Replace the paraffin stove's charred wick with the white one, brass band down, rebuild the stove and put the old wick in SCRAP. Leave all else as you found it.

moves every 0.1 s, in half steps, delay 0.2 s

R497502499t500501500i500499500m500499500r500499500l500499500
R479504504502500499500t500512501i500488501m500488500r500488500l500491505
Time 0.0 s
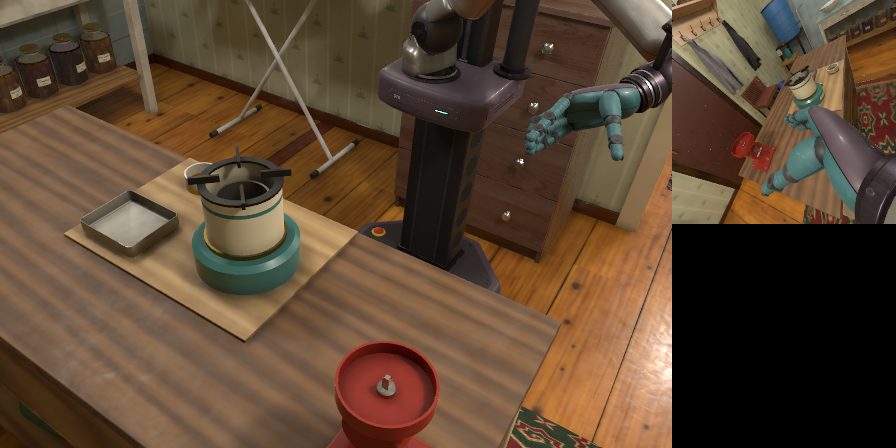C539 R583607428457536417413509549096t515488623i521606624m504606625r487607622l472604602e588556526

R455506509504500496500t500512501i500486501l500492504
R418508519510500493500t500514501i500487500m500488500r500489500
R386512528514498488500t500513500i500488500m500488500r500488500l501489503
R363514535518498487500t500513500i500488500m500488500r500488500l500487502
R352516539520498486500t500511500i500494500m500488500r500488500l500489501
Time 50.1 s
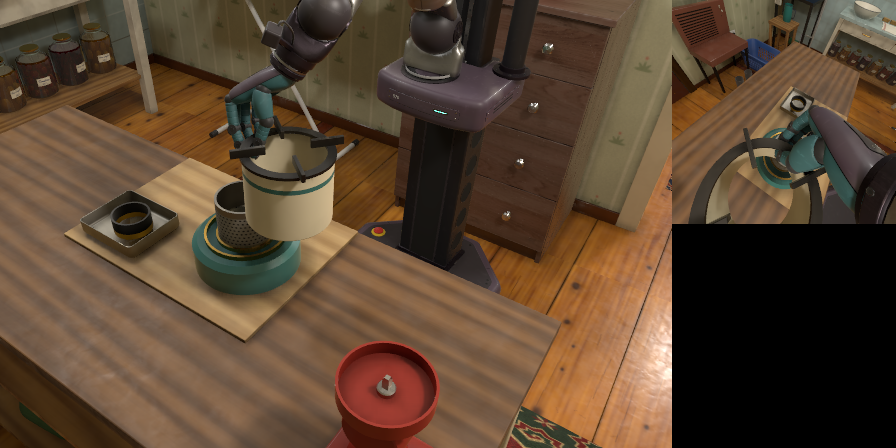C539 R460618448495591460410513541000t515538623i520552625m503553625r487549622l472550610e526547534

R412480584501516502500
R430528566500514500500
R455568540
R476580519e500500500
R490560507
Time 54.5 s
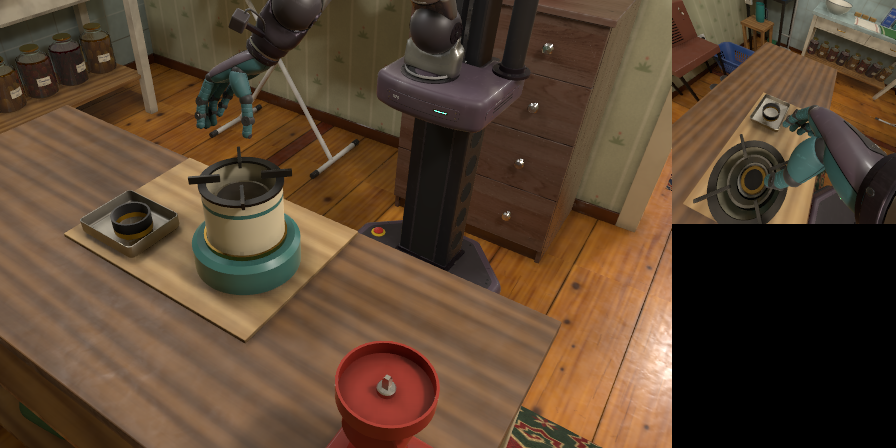C539 R454622473487591462415509551084t515497624i520595625m504596625r487596622l472597606e530541545

R606466568504500513500
R586474555504500512500
R554486536
hold
hold
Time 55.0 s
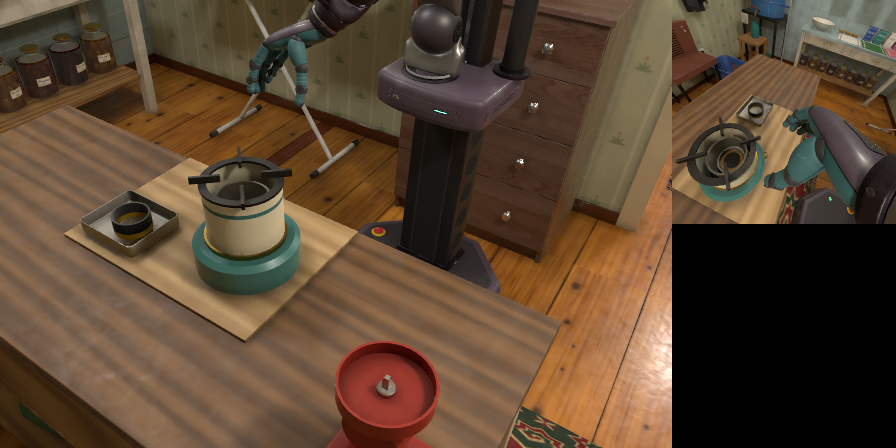C539 R474615485479591463414501551084t515497624i520595625m504596625r487596622l472597606e545534561

hold
hold
hold
R497502499
hold
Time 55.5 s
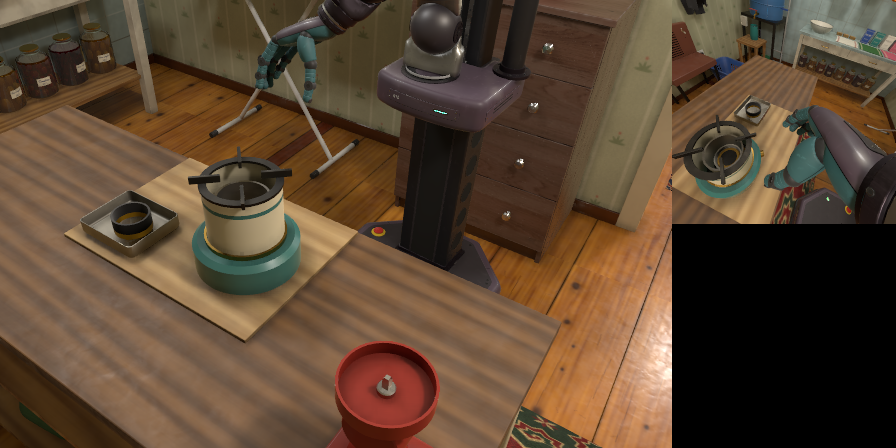C539 R475615486478591464414500552084t515497624i520595625m504596625r487596622l472597606e545534562

hold
hold
hold
hold
hold
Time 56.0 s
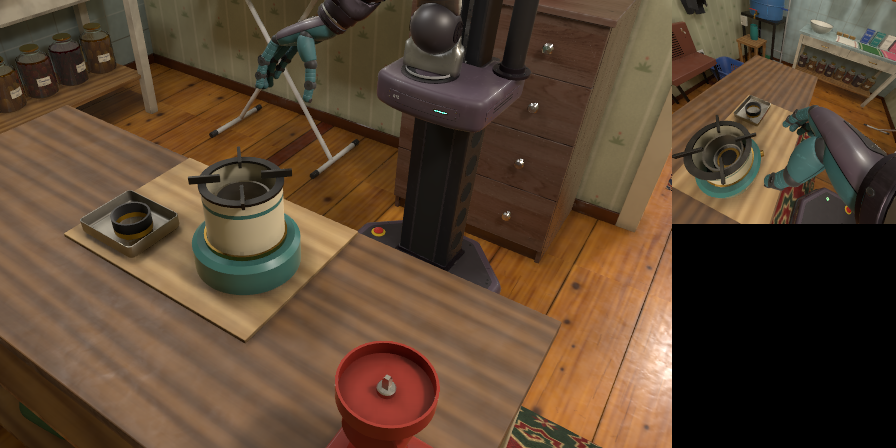C539 R475615486478591464414500552084t515497624i520595625m504596625r487596622l472597606e545534562

done
